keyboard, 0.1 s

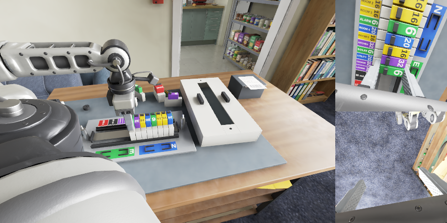R 430 110 -183, 0 100 0, -66 0 75, 110. L -119 330 345, 0 100 0, 16 0 -99, 42. Base. Head 49 40. Camera 410, 0 64 77, 100 0 0

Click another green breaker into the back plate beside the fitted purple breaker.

L> f5 x13
